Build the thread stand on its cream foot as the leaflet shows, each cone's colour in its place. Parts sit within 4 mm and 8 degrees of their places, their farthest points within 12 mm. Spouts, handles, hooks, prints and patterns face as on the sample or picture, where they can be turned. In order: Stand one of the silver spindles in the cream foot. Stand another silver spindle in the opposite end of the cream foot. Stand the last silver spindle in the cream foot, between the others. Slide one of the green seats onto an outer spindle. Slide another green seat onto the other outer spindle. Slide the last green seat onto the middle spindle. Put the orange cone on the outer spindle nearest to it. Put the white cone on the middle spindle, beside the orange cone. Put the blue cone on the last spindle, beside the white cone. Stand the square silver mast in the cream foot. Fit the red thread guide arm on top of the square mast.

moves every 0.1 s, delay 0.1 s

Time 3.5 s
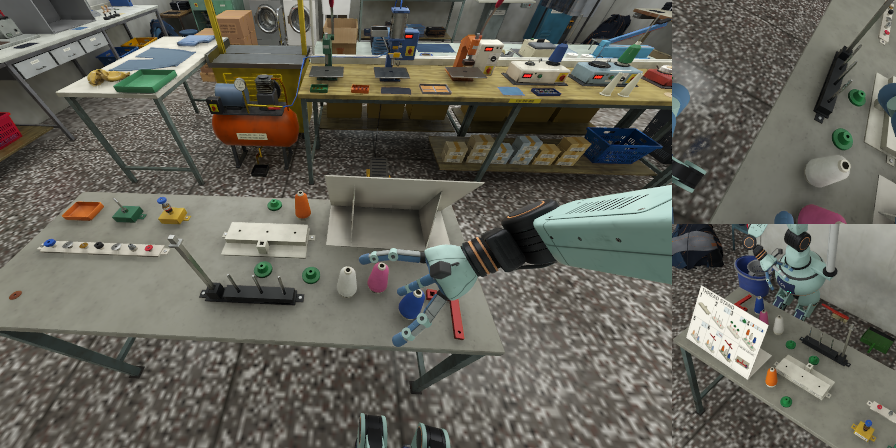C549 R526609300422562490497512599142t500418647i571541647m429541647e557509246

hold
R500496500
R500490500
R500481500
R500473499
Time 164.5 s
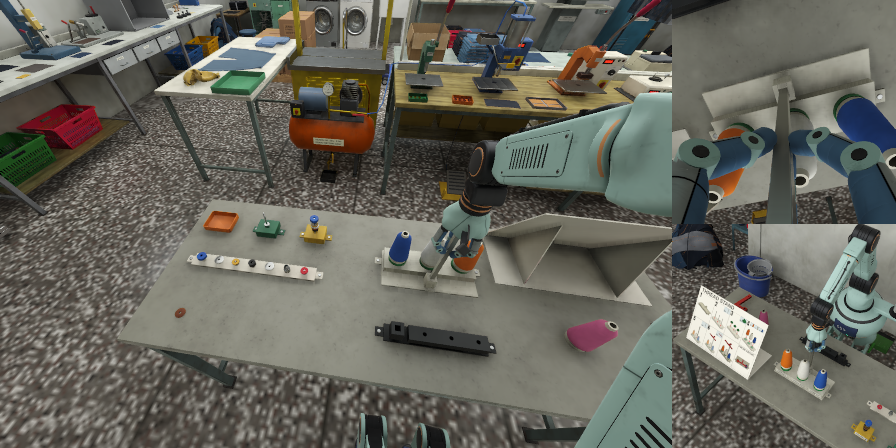C549 R570625338501600500441500581008t500485647i510506646m492505646e559516264

hold
hold
hold
hold
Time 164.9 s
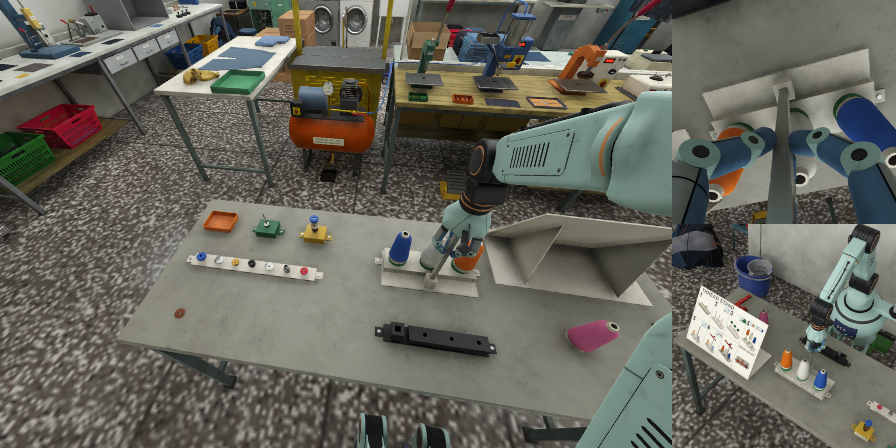C549 R570625337501600499441501581008t500485647i510506646m492505646e559516263

hold
R500500500500500500500
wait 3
Rt500508496i492494495m508495495
Rt500502499i498499499m502499499
Rt500498500i501501500m499501500
Rt500496500i503502500m497502500
Rt500494500i506503500m492504500
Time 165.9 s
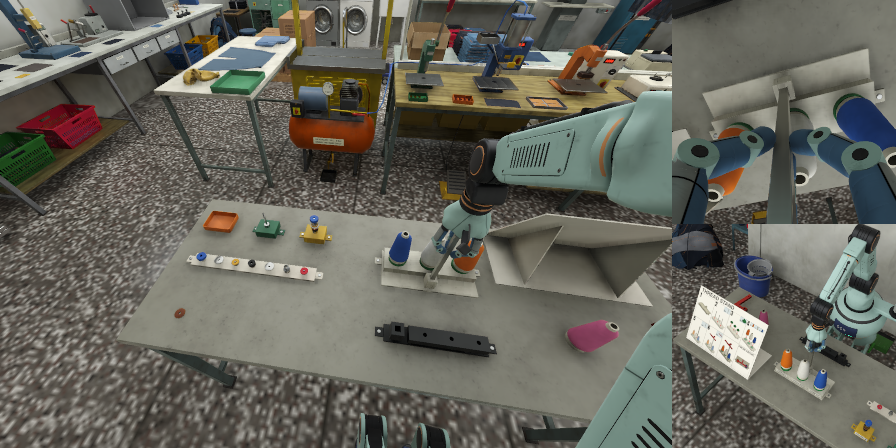C549 R570625337501600500441501581011t500484647i511507646m491506646e559516263

Rt500493500i508504500m490505500
Rt500497499m492504500
Ri504502500
R500499500t500494500i508504501m493504501
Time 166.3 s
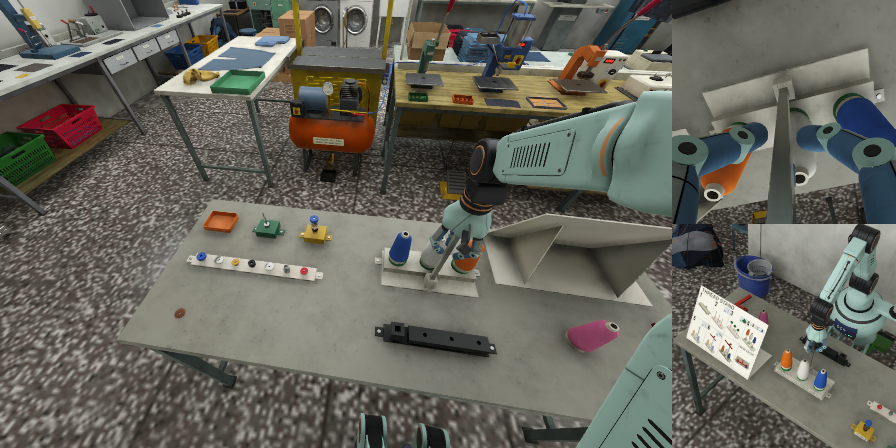C549 R570624337501600500441501581026t500477647i517511646m482510646e559516263

R500492500t500486500i513507500m487507500
R500483499
R500473498t500492500m492505500
R500466499
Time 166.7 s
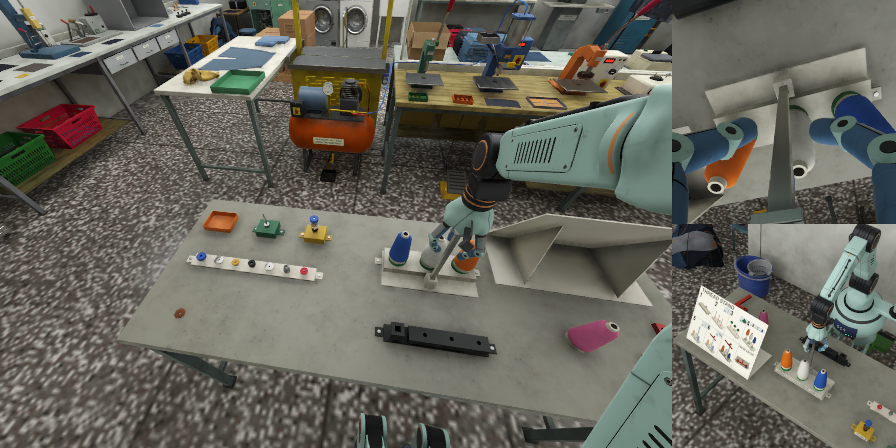C549 R570621337501600500441501581049t500467646i528516647m472516646e558515261

R500462500
R500462500
R500464499
R500466499
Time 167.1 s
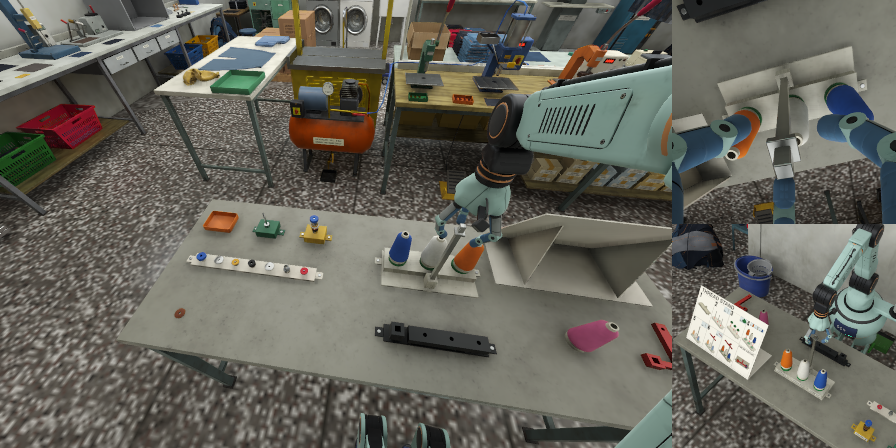C549 R570605337501600500441501581056t500464647i531518646m469518647e557512255

R501473499
R506483498
R516494494
R526502489
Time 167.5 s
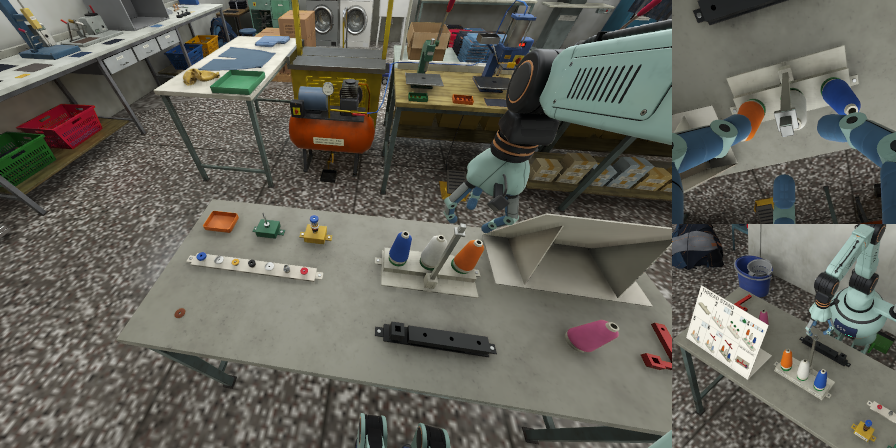C549 R572593336501600500441500581056t500464647i531518646m469518647e557511251

R537510485
R543515482500501500500
R546518481
R546519481
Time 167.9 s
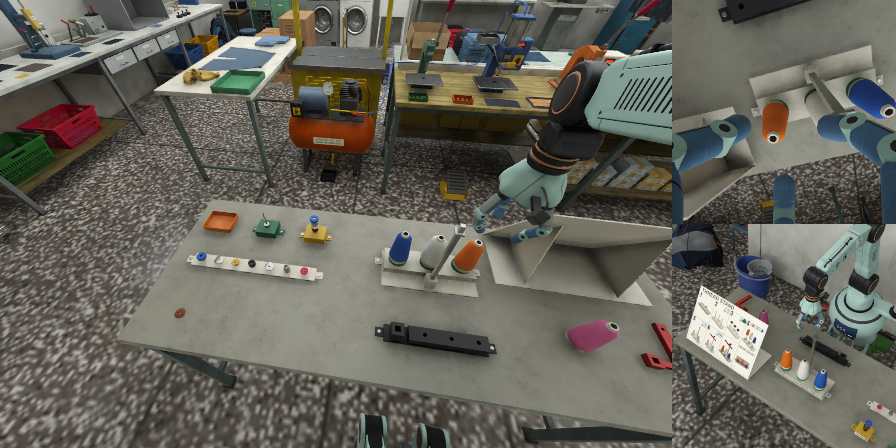C549 R589598329500600500442500581056t500464647i531518646m469518647e560511250

R546519481
R546519480
R546519481500501499500
R547519481
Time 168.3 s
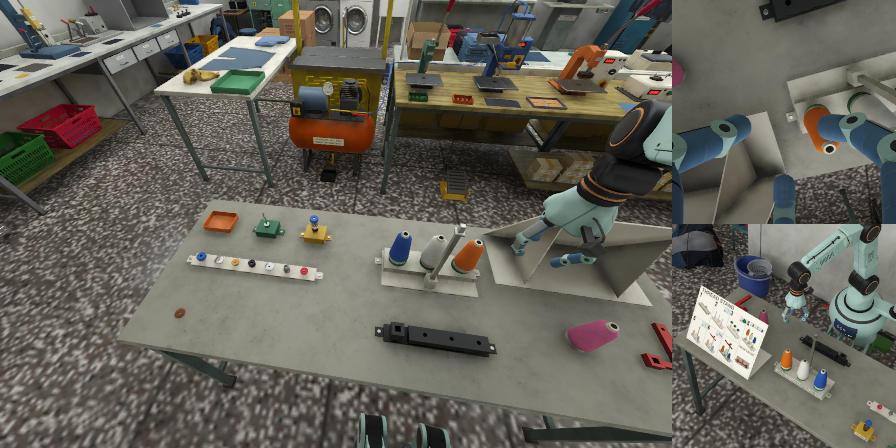C549 R607605321499600500442500581056t500464647i531518646m469518647e564511251

R546520481
R546520481
R546519481500501499500
R547519481
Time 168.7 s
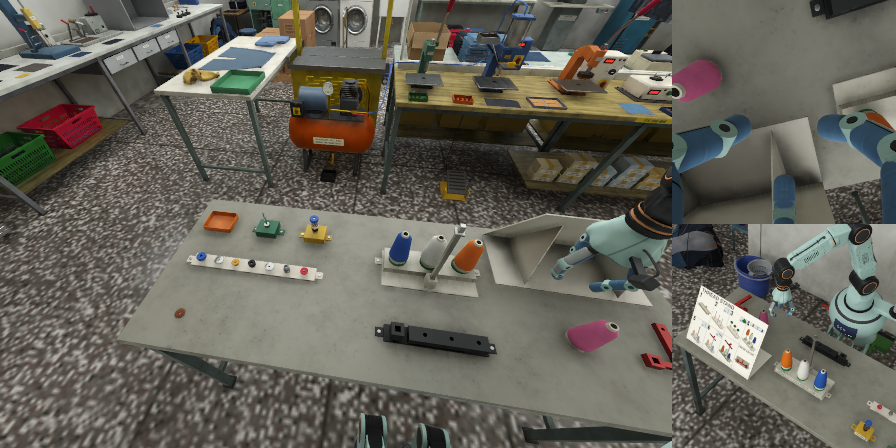C549 R627614312499600500442499582056t500464647i531518646m469518647e572514255

R547519481
R547519481
R546519481
R546519481500501499500
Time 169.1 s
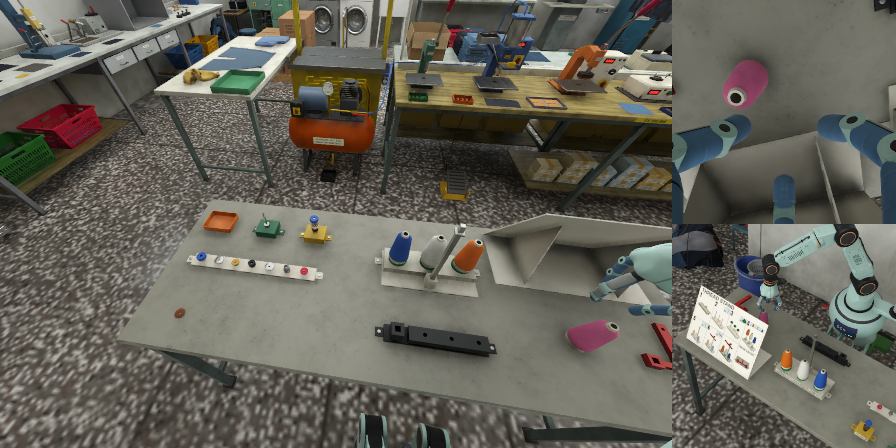C549 R648622303499600500443499582056t500464647i531518646m469518647e584520258

R547519480
R546519480
R546519481
R545521482500501499500
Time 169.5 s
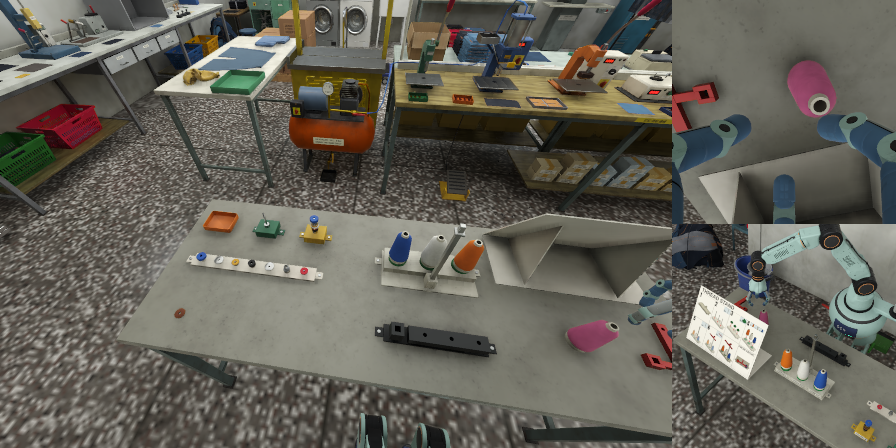C549 R671632293500600501444499583056t500464647i531518646m469518647e603530259

R543525482
R540528483
R531532487
R521532492500501499500
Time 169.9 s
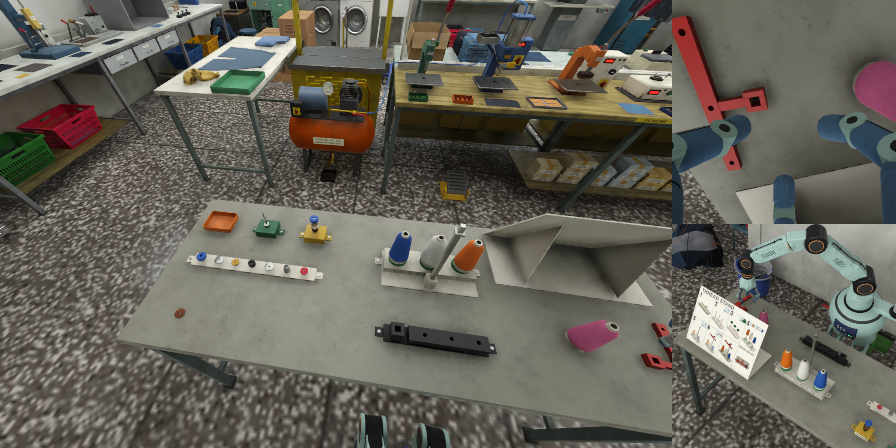C549 R687641286500600501445499583056t500464647i531518646m469518647e614540258

R511526496
R504517499
R500509500
hold
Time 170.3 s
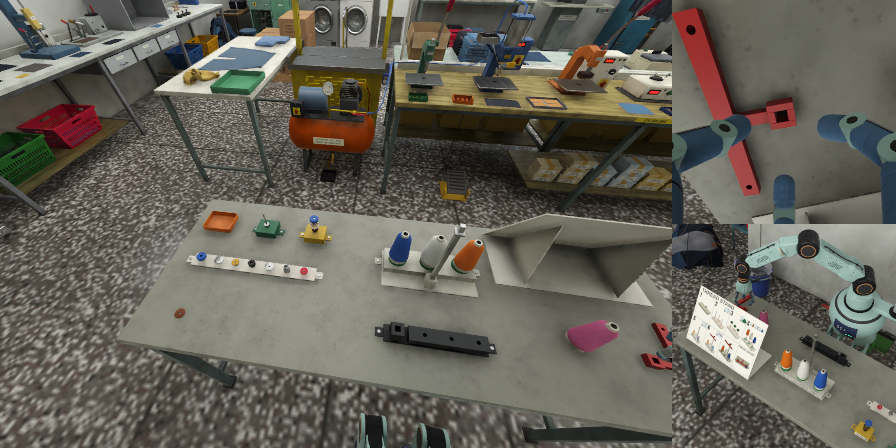C549 R693653284500600500445500584056t500464647i531518646m469518647e621548258

hold
hold
R502508501500502500500t500501500i499499500m501499500
R504517501499504500500t500505499i494496498m507496498
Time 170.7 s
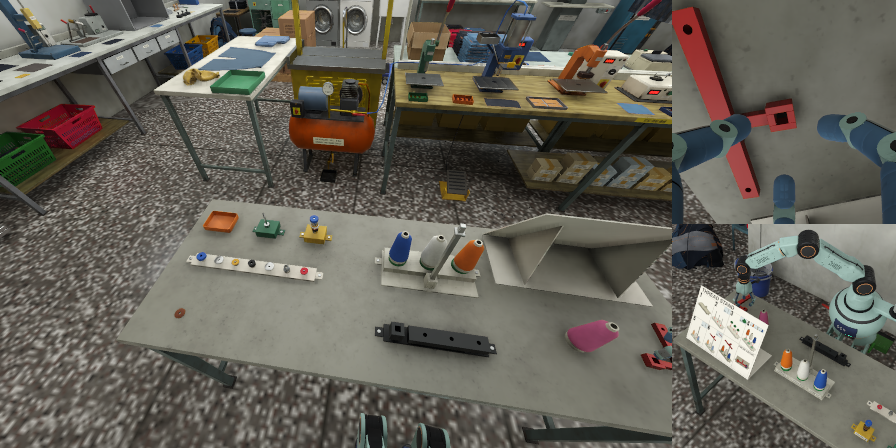C549 R693653284500600501445500584056t500464647i531518646m469518647e621548259

R504524501499505500500t500503500i497498500m502498500
R504525501500505500500t500506499i493496498m507496498
R502523500t500499501i501501501m499500501
R500518500500501500500t500499501i501501501m498501501
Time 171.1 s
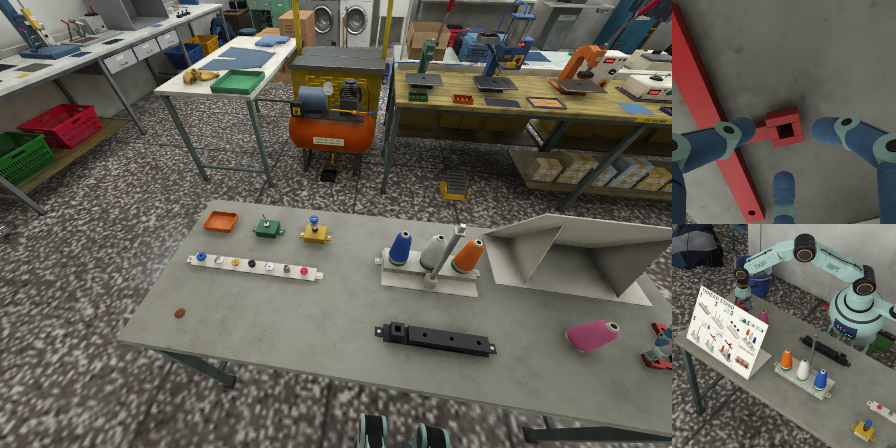C549 R695663284500600500451500587047t500468646i527516646m473516646e624554260

R500510500m497502501
Rt500499500
hold
Rt500506500i496497500m504498500
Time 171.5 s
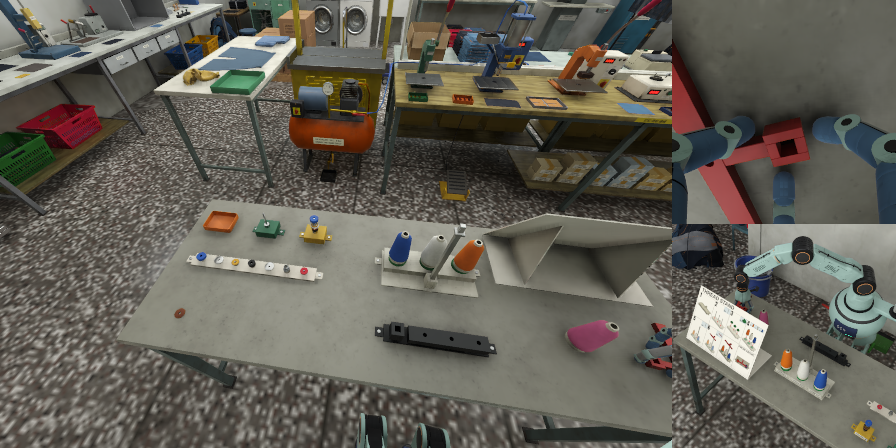C549 R695668284500600500452500588050t500467647i528517647m472516646e626557260

Rt500505500
Rt500505500i496497500
Rt500506500i496497500m504498500
Ri496498500m504498500
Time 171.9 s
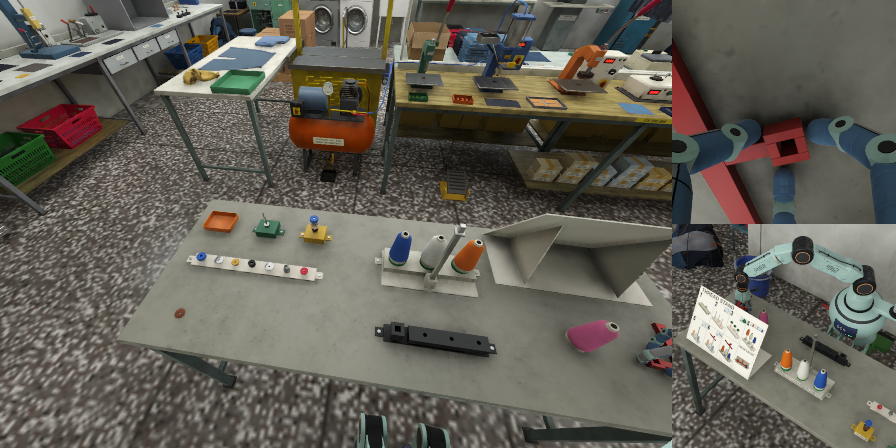C549 R695668284500600500452500588040t500472647i524514647m475514646e626557260

Rt500506500i496498500m504498500
Rt500501500i498499500m504497500
Ri500500499m504497500
Rm504497500
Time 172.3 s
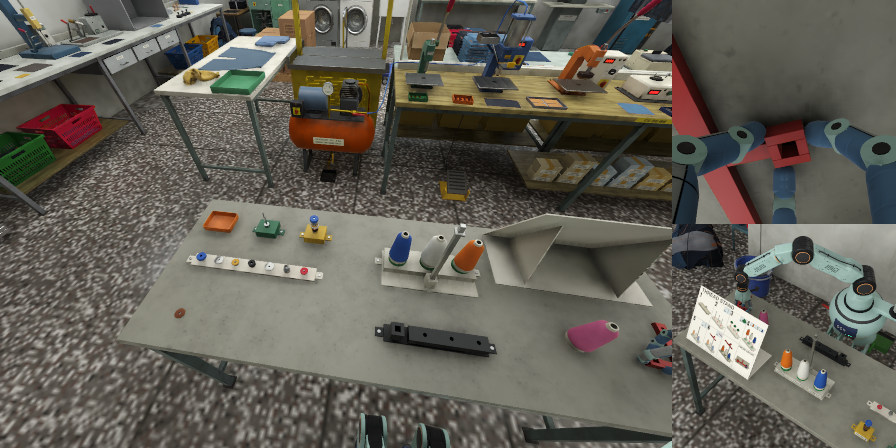C549 R695667284500600500452500588033t500476647i522513647m480512647e626557260

Rm504498500
Rm504498500
Ri501500500m504498500
Rm502499500
Rt500507498i494496498m507496497
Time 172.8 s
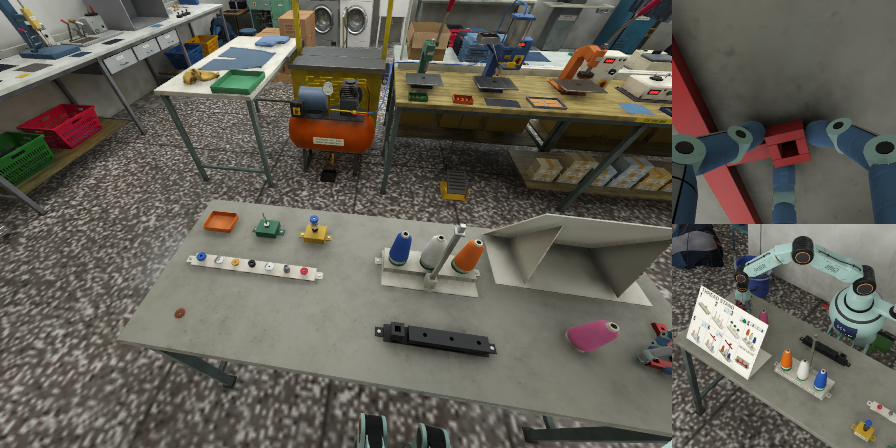C549 R695667284500600500452500588030t500476647i523513646m484509647e626557260

Rt500513495i487492495m513493493
Rt500517493i482489492m518490489
Rt500512495i487492494m513492492
hold
Rm512491493
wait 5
R500491500
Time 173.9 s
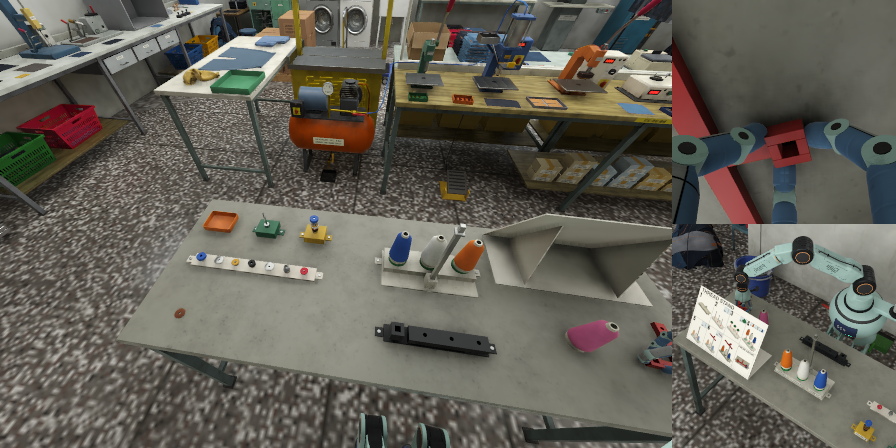C549 R695668284500600500452500588026t500478647i521513646m486509646e626557260

R500482500
R499472499500496500500
R498466500500492500500
R491465501500490500500t500513494i486491493m514490491
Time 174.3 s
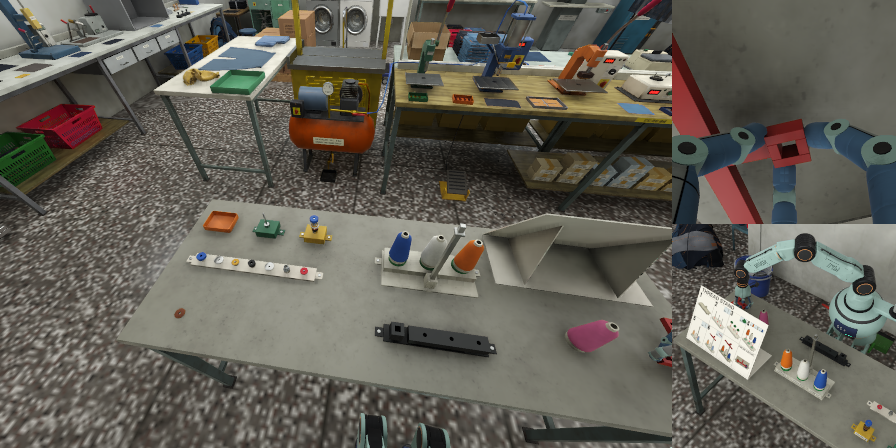C549 R695656284500600500447500585026t500478647i521512646m486509646e622551259

R481465503500488500500t500515493i484490492m516489490
R468466506500486500500t500516492i482489491m517488488
R458469507500485500500
R452472508500485500500i483489491
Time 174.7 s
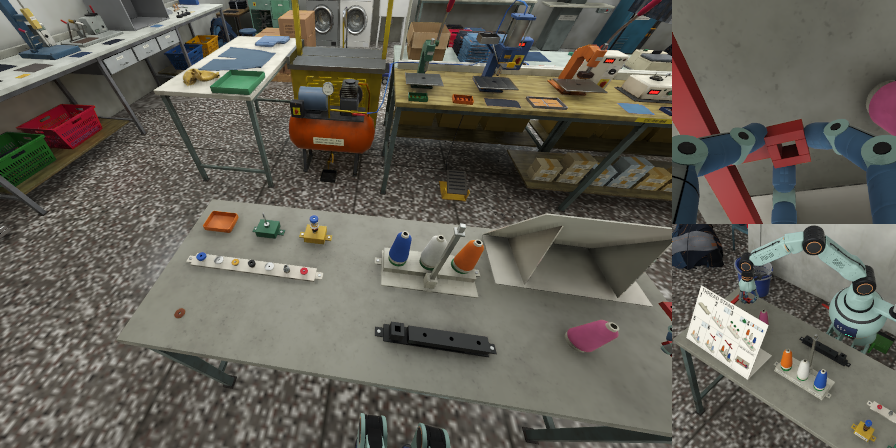C549 R684644286500600500433500574026t500478646i520512645m486508646e614541258

R450475509500485501500m517488489
R450477509499485501500
R450477509499485501500
R450477509500485501500
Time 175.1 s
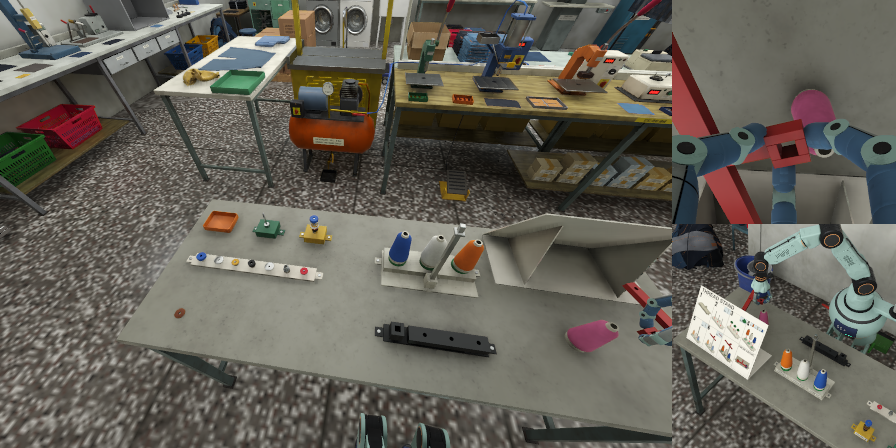C549 R663633290500600500418501557026t500478646i520512645m486508646e597526257

R450477509500485500500
R450477509500485500500
R450477510500485500500
R451477512500486499500
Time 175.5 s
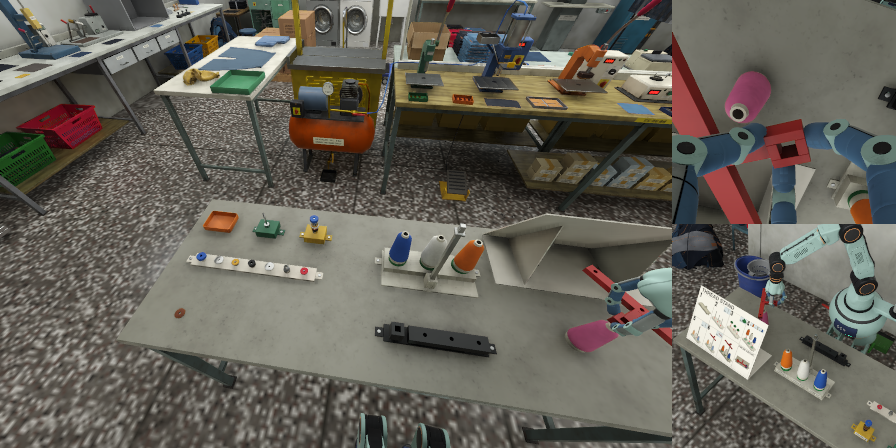C549 R641622294501600500407501537026t500478646i520512645m486508646e580516253

R452477515500485498500
R452476518500485496500
R453476521500485495500
R454476524501485493500
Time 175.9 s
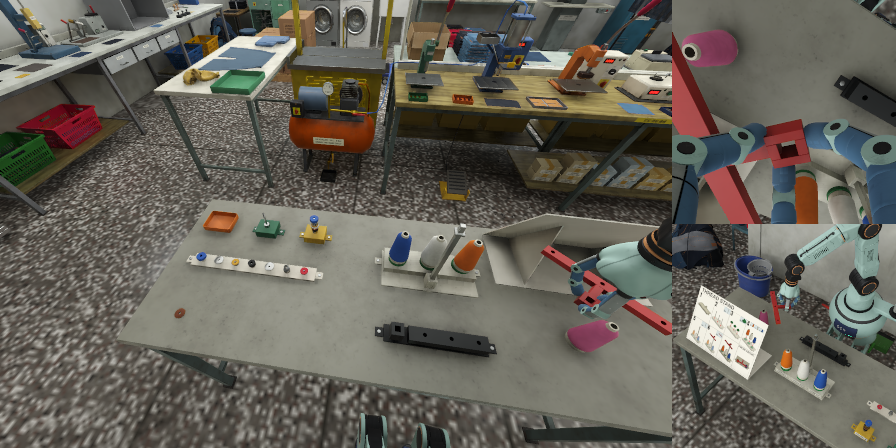C549 R620612301507600501401506515026t500478646i520512645m486508646e564510245

R456477525502486492500
R457477526502486492500
R457477528501485491500
R457477528502486491500
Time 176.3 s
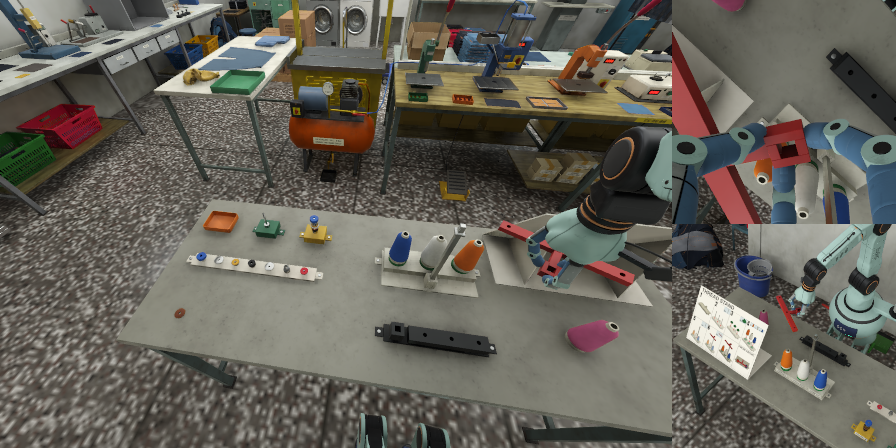C549 R601602313519598505402519492026t500478646i520512645m486508646e555507237

R458477528502486491500i483488491m516488489
R457477528502485491500
R458479528502485491500
R460483527502485491500
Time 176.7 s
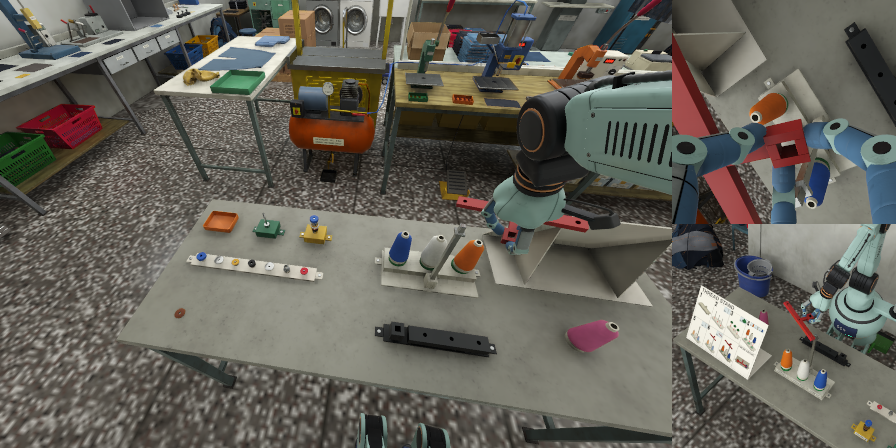C549 R583592325531594513410534472026t500478646i521512645m486508645e554506234

R461489525502484491500
R468500520502485493500
R477510515501486495500
R488516508501489498500
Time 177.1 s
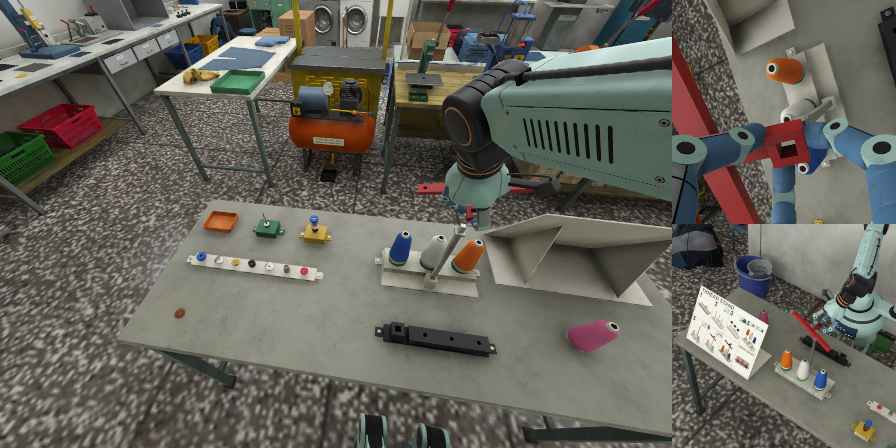C549 R567589336539589523424545453026t500478646i521512645m486508645e554507238

R496517503501493500500
R499510500m515487490
R500504500500499500500
R500500500
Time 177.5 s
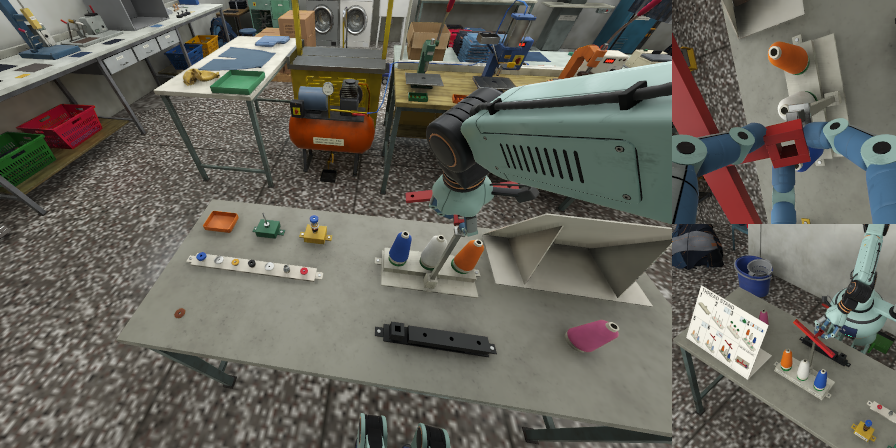C549 R565595337538589527429546447026t500477646i521512645m486508645e554507240

hold
Rt500520490i480487489m519486487
R502501499501501499500t500526486i473483483m526482480
R504502498502502499500t500527485i472482481m527482479
R504502498502503499500
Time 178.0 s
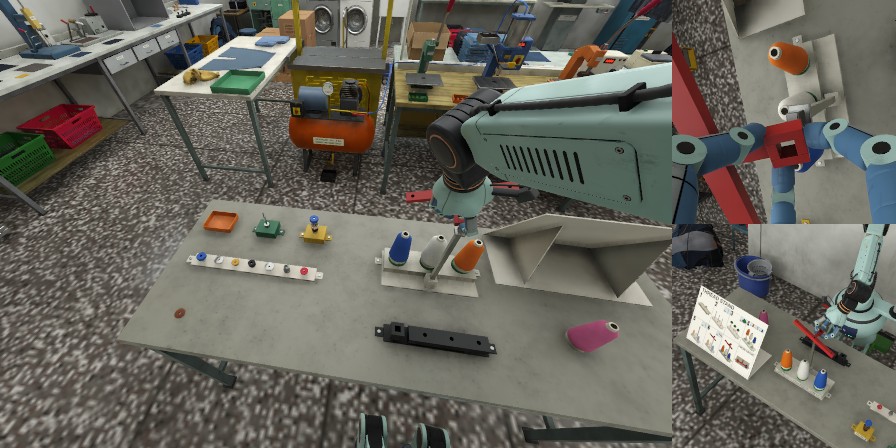C549 R565595337538588527429547447025t500478646i520511645m486507645e554507240

R504503498501503498500
R502505499i473482482
R501505500501501499500
R501505500
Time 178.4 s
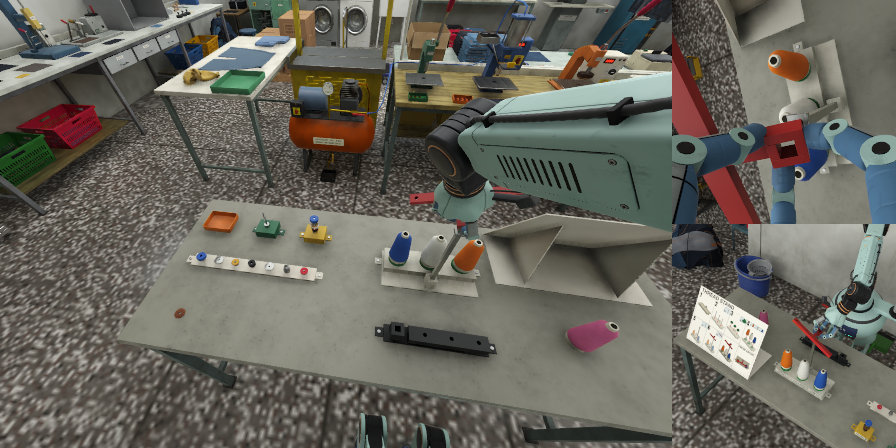C549 R567596336541587527428549451025t500478646i520511645m486507645e554507240

R501505499
R501504500
R501501502
R502500503
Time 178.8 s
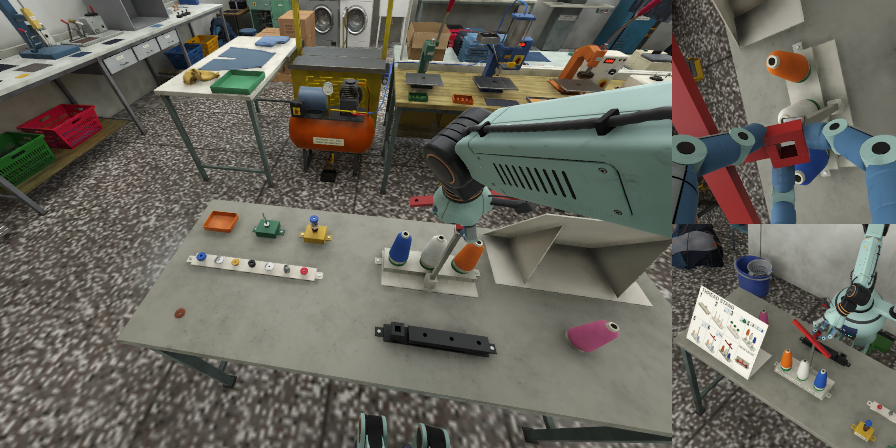C549 R567599337542587527428550452025t500478646i520511645m486508645e554508241

R503500502499500501500
R504500501497500504500
R504499502494500508500
R505499503492500511500
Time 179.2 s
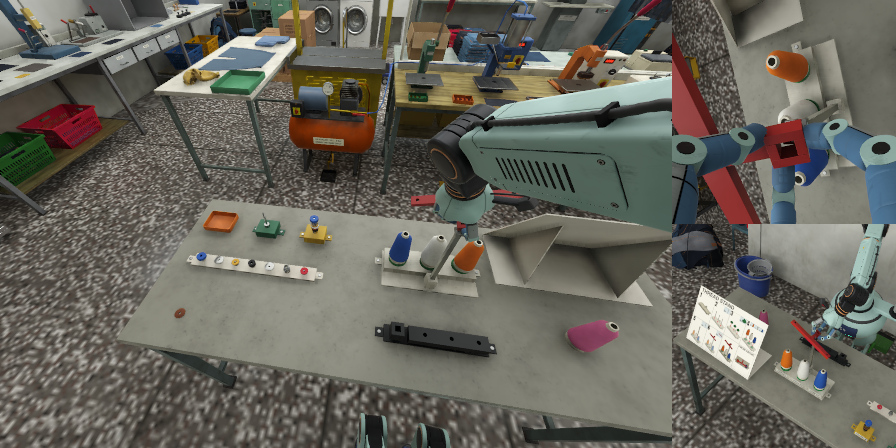C549 R569599337539588525427547450025t500478646i520511645m486508645e554508242

R505500503492500512500
R504500503493500512500
R503500503494500510500
R503501503494500509500
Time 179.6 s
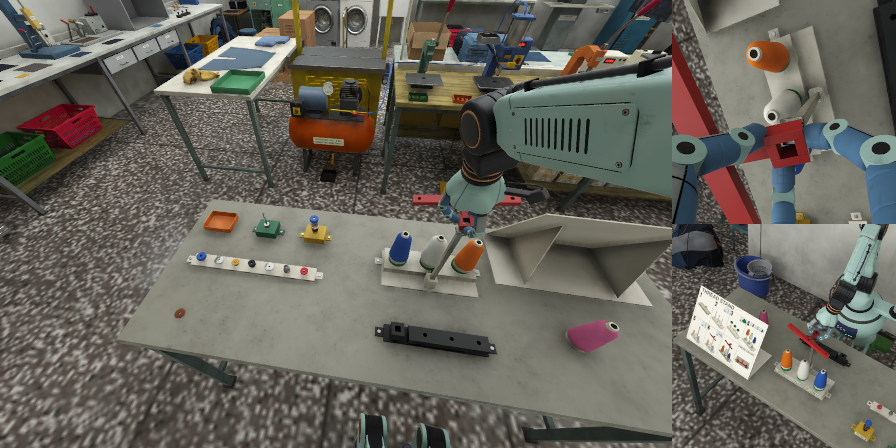C549 R570599338523596514420527446025t500478646i520512645m486508645e555509246

R503501502494500508500m526481480
R504502502495500508500
R503503502495500509500
R501503501495499508500
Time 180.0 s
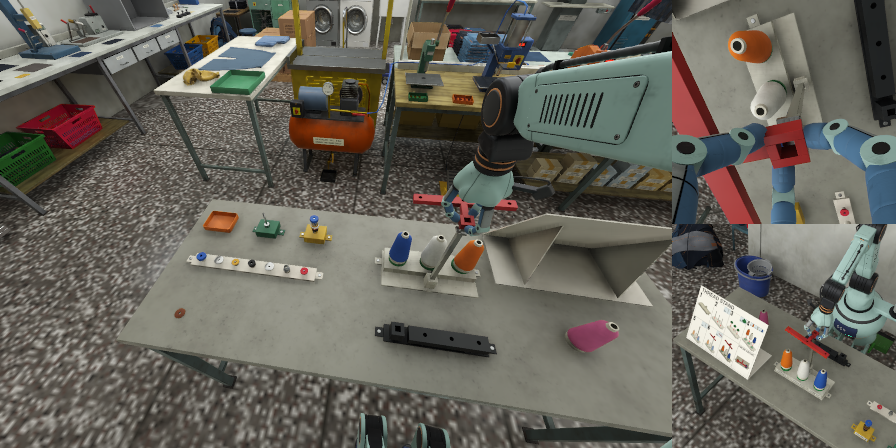C549 R571599339510599506417512445025t500478646i520512645m486508645e556511252

R499504499497498504500
R497504497499497501500
R495504496500496500500
R496504498
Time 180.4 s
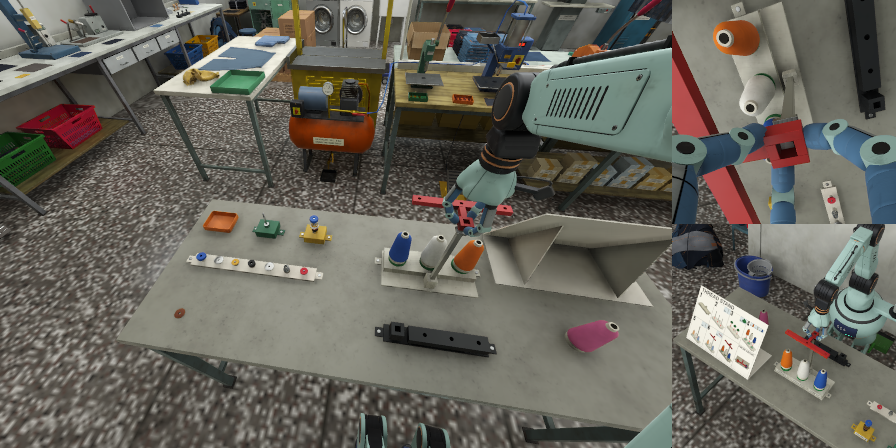C549 R570600338503600501418503442025t500478646i520511645m486507645e557512255

R498505500
R500506500
R500506500
R500506500
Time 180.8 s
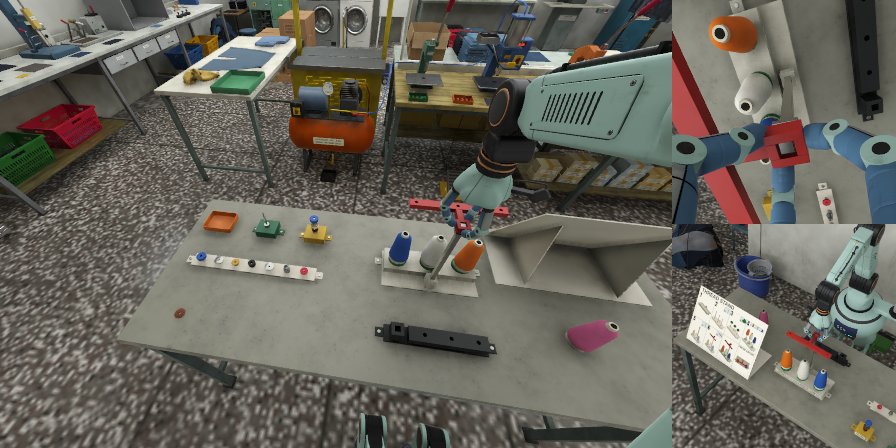C549 R570602338503600501420503440025t500478646i520511645m486507645e557512254

R500506500
R500506500
R500507500i474481482
hold
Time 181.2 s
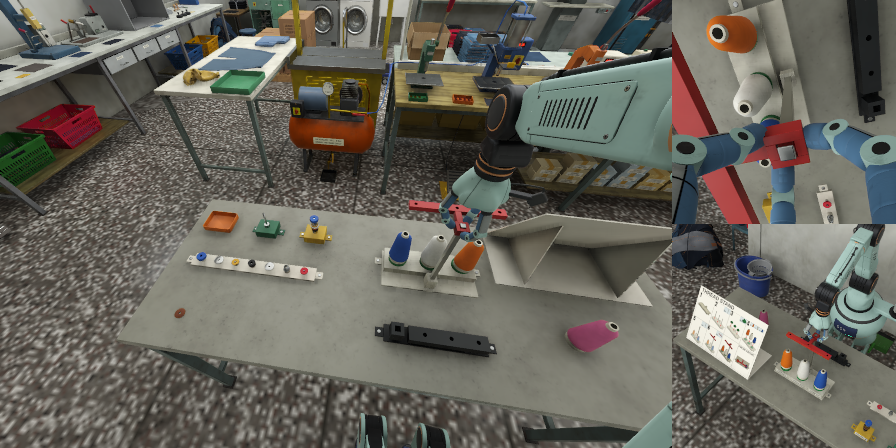C549 R570604338503600501420503440024t500478646i520511645m486507645e557512255

R500500501
hold
hold
hold
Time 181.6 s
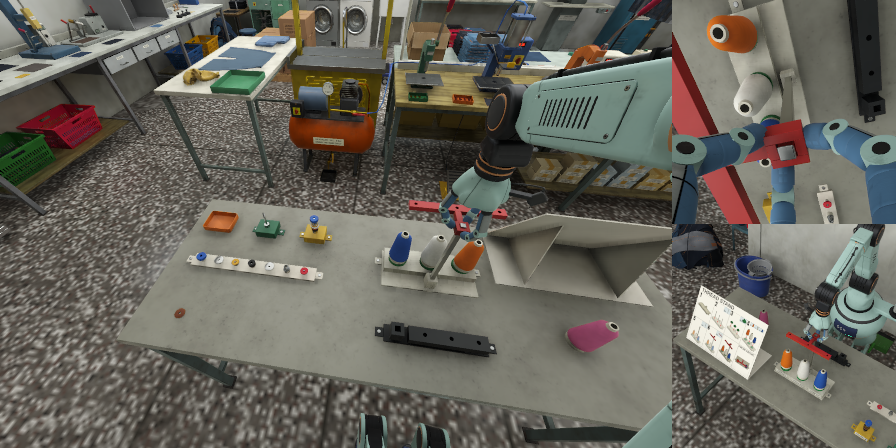C549 R570604338503600501420503440024t500478646i520511645m486507645e557512255

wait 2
Rt500519491i481486489m519486487
Rt500506498i494496498m506496497
Rt500499500i501501500m499501500
R500501500t500497500i503502500m497502500
Rt500495500i504502500m495503500
Rt500494500i507504501m489506501
Rt500494500i505503501m490506501
